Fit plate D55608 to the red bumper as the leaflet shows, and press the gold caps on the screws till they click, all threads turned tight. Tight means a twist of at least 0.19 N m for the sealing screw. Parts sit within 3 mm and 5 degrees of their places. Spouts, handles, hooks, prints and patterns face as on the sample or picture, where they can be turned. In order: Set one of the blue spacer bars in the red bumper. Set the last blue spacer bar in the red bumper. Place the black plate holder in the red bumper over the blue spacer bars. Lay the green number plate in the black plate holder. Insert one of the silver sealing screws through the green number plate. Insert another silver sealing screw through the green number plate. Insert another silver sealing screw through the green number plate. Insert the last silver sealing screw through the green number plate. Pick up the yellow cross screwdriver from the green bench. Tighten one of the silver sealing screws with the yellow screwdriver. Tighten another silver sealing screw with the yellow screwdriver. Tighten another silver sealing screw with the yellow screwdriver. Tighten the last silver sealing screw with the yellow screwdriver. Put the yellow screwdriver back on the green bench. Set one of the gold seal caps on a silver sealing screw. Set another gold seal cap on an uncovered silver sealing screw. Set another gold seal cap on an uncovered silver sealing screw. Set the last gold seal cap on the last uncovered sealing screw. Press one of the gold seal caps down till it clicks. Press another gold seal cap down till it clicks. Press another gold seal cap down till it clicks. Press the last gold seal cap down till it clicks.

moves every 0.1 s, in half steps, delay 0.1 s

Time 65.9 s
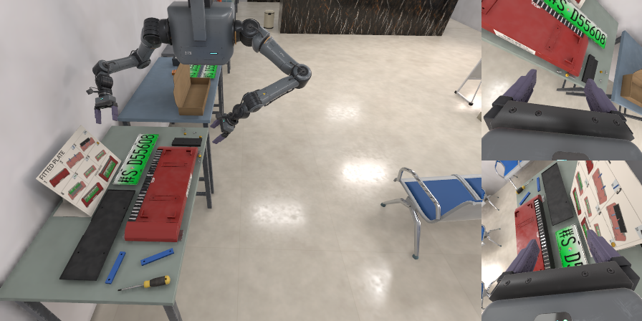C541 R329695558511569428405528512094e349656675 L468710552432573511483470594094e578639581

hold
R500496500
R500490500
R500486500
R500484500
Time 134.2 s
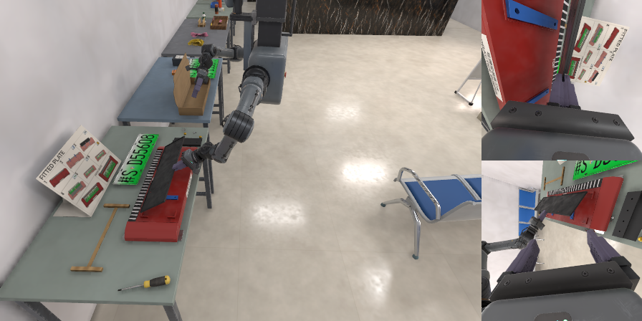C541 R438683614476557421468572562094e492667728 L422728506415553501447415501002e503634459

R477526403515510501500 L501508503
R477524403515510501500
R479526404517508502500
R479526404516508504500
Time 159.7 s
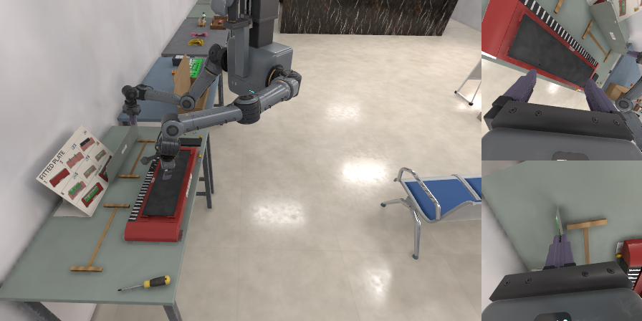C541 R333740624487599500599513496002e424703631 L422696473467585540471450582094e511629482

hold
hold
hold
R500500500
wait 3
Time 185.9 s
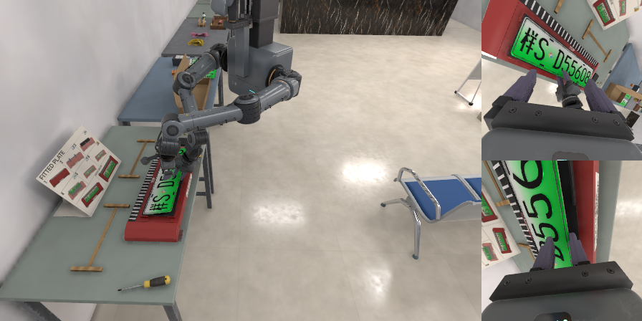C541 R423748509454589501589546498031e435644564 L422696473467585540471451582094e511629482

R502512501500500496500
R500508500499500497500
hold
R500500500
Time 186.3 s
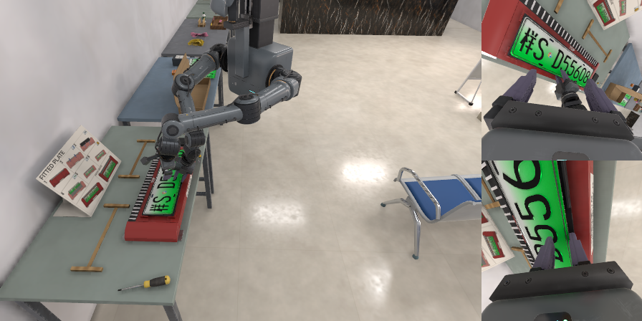C541 R424751509458591501591542498031e434647565 L422696473467585540471450582094e511629482

hold
hold
R500496500
R503492499
R505482498
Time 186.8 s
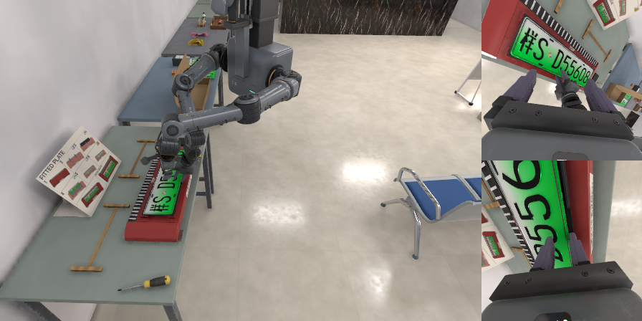C541 R424751509458591501591542498031e434647565 L422696473467585540471450582094e511629482

R507474499
R509468500
R511466501
R509472500
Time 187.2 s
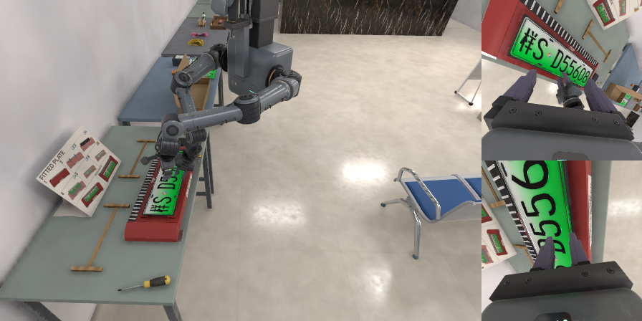C541 R426745509458591501591542498030e433643565 L422696473467585540471450582094e511629482

R504482500
hold
R500496500
hold
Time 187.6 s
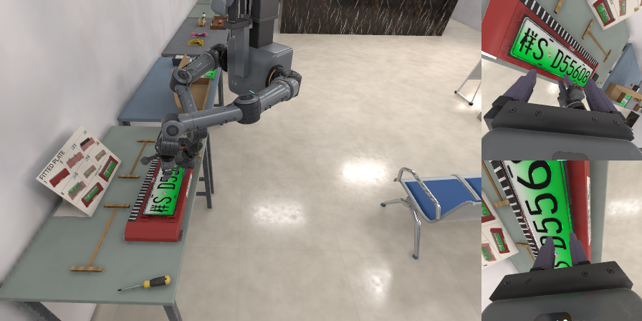C541 R427741509458591501591542498030e432641566 L422696473467585540471450582094e511629482

hold
R500494500 L500492500
R502484501 L502484501499500502500
R504474509501500494500 L510484498496498503500
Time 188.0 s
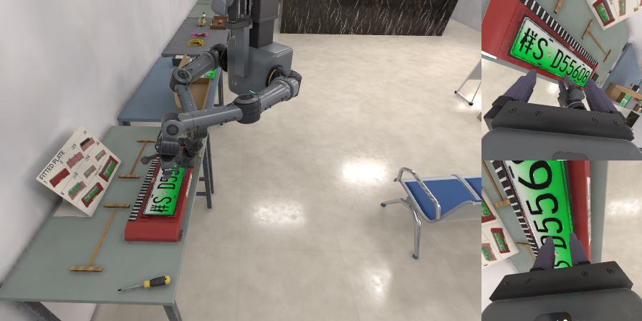C541 R427740509458591501591542498030e432640566 L422695473467585540471451582094e511629482

R507468521502502487500e471470517 L520490496491494504500e563496460
R512466539501504480500e456452529 L535504497484488510500e600518443
R520468555503506472500e444438544 L549520496477484515500
R525474571503506463500e431444562 L560536492470482519500
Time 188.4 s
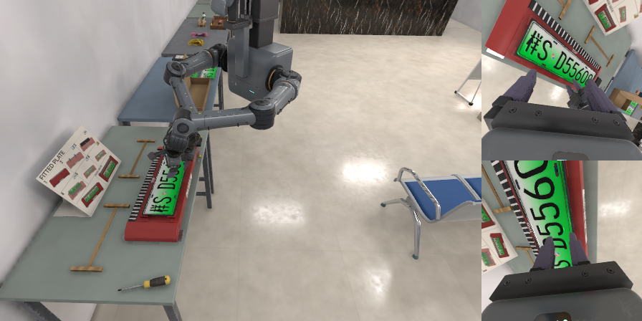C541 R429733516468595502595532496030e426633570 L428695472459587529468457584094e524629474

R529478584501504458500e416470583 L568548494465480520500
R530480591500502455500e409490602 L572554496464478522500
R529482593500498455500e416500610 L573554497465478520500
R528484597497494456500e425512619 L574554495465478520500
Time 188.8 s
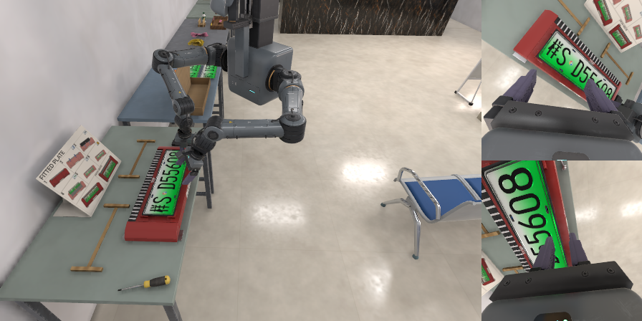C541 R435728534498600503600502494030e408625587 L443705470444583498459474588094e553638466

R524488599495490457500e433528630 L572552494464478522500
R520492602492482462500e445528631 L574552495464478522500
R517496600488476467500e459518631 L572548494465480520500
R512502596485470472500 L564540494471482517500
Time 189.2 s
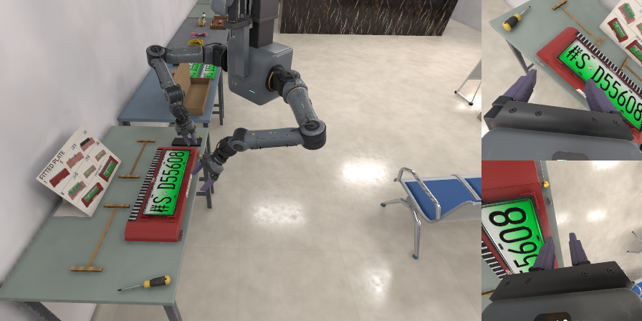C541 R440725556527596500596473506030e394629614 L459716469434568468448490585094e574647468

R508506591484466479500 L552534495475484514500
R502512590483460485500 L538526495481488511500
R496518597480452490500 L528518494487490509500
R491524598477446493500 L514508494491494504500
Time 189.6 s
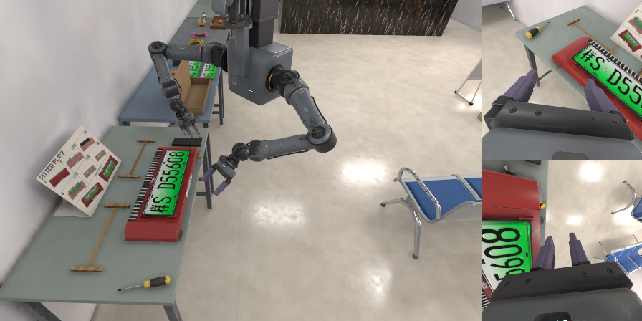C541 R441727576541591498585462536030e390632639 L470723469433556450439498579094e585654471

R487530597475440496500 L505504498
R485534591475436501500e512504569 L498500499499500502500
R483536588475432505500e515512564
R478538583476432508500e517520560
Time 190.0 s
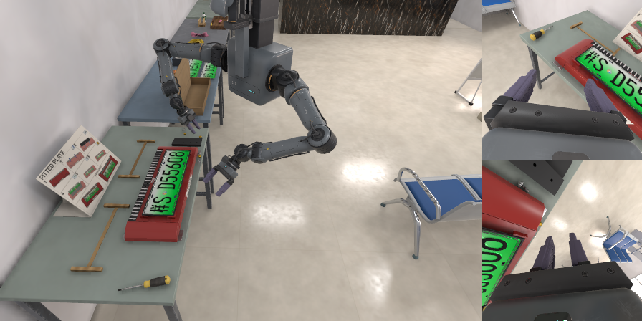C541 R438734597543590500558472577030e392634658 L472724468434553448438500578094e585656472

R477540580479432510500e518522554 Le501504503
R476542575481430511500e519524547
R477542573481430511500e522524549
R477540569483430512500e520516544
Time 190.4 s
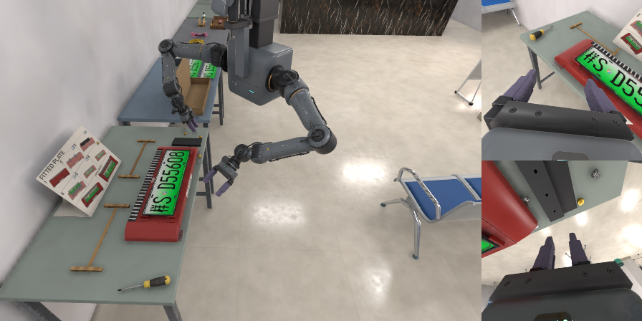C541 R433743615536593506512489599030e396639671 L472724468433553448438499578094e586657472

R475540568486432511500e520512539
R474542565486430511500
R474542565488430510500
R477542560491436509500
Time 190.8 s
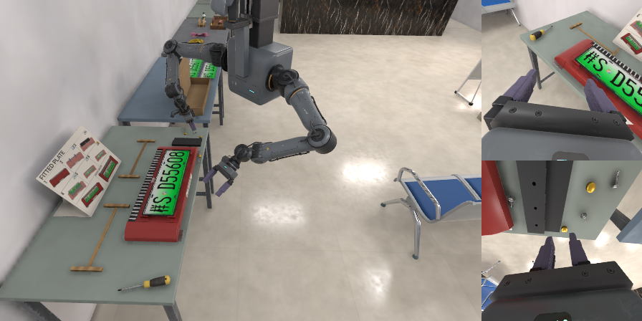C541 R428752630524597511461499592030e401642680 L472724468433553448438499578094e586656472

R479544550493442510500
R483544538494454508500
R487540529496468504500
R492530516498482504500
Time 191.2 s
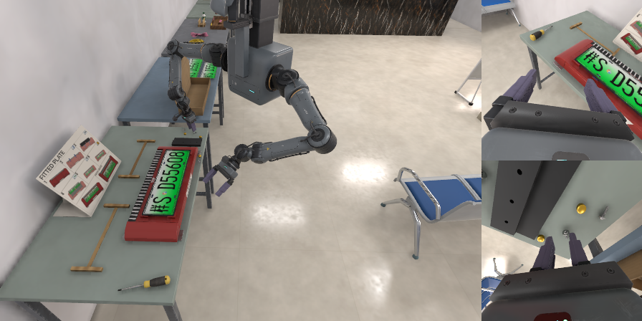C541 R423762640513598513429500570030e404644685 L472724468433553448438499578094e586656472

R497522505499492502500
R500514500
hold
hold
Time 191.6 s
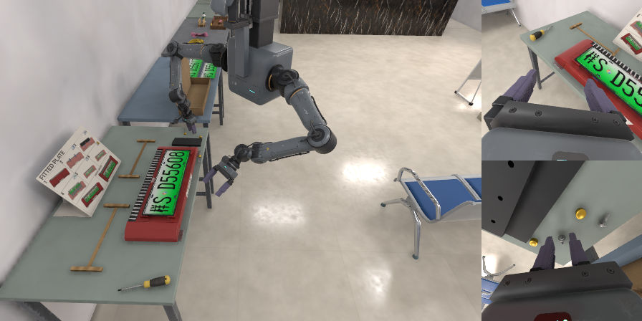C541 R423766641511598513425500566030e403645684 L472724468433553448438500578094e586656472

hold
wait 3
R500504500500504500497e504508502
R500510500500508500500e502508501
R502516501500510500500e501510498
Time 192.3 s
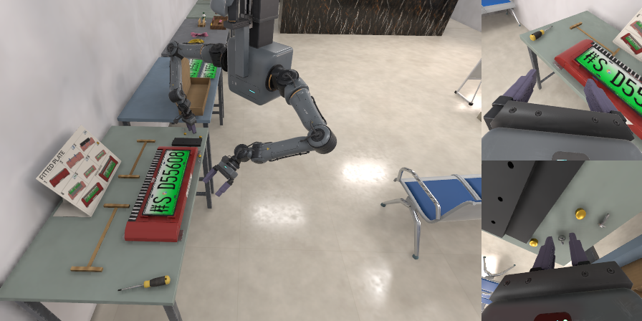C541 R422766641511599513426500567030e404646685 L471724468433553448438499578094e586656472

R500520500500510500500e498510495
R500520500500508500500e497510492
R500518500500506500500e497510492
R500512500
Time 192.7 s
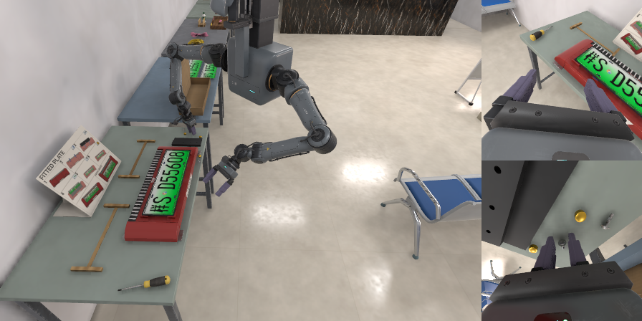C541 R423770641512598512430500572027e403648684 L471724468433553448438499578094e586656472

R500506500
R500502500
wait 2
R500502500500500500473
hold
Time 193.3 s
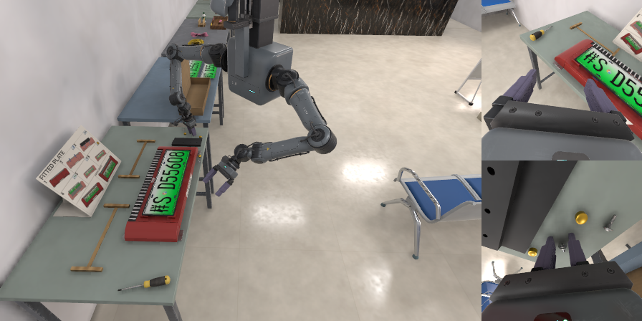C541 R423772641513598512431500573027e403649683 L471724468433553448438499578094e586656472

hold
hold
hold
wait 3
R500492500
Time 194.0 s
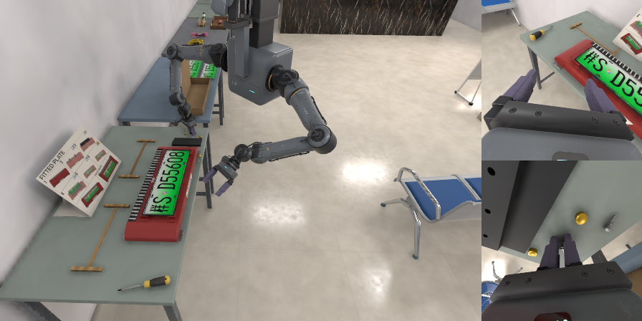C541 R423772641513598512431500573015e403649683 L471724468433553448438499578094e586657472

R501482498
R498468490497500501500
R496456478493498501500
R493444461487494503500
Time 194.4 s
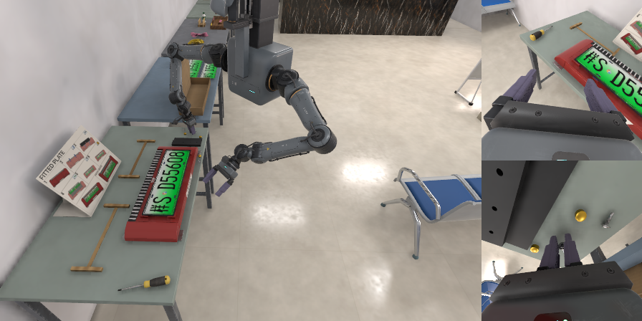C541 R422768640512599511431500573015e404647685 L472724468433553448438499578094e586657472

R490434444482492504500
R487434428479490505500
R484438416477490506500
R484446407474490507500
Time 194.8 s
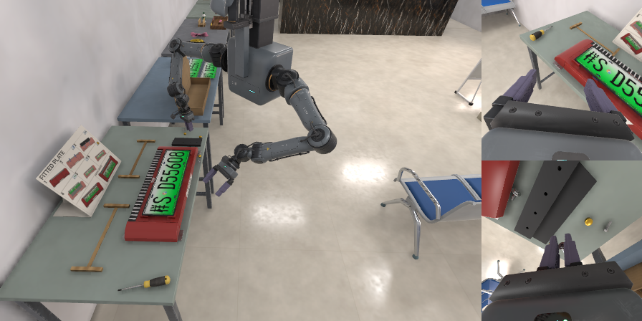C541 R420754629509600499427507568015e407643690 L472724468433553448438499578094e586656472

R483454404472488506500
R481464399473488509500
R481472394473490509500
R483478391473490509500
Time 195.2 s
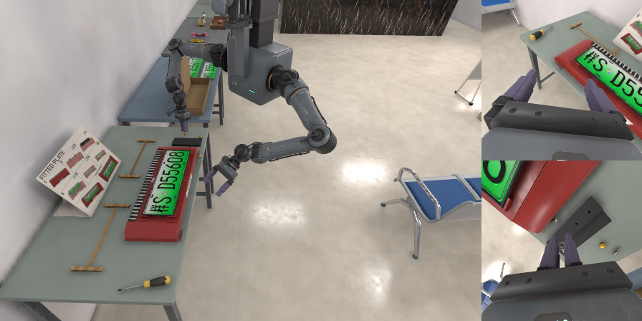C541 R417744608504598480421515559015e405642687 L471724468433553448438499578094e586657472

R481484392474490512500e473506455
R481488392474490512500e473506451
R479490391474490512500
R481494392473490513500
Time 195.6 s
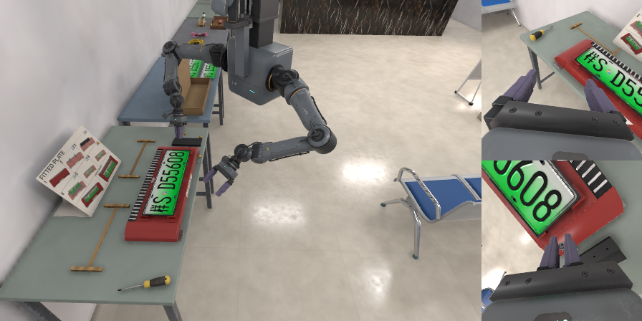C541 R413740583499592462415520549015e399644677 L471724468433553448438500578094e586656472

R481496390475490514500
R481498392475492514500
R481500392475492514500
R480500394474492516500e489526438
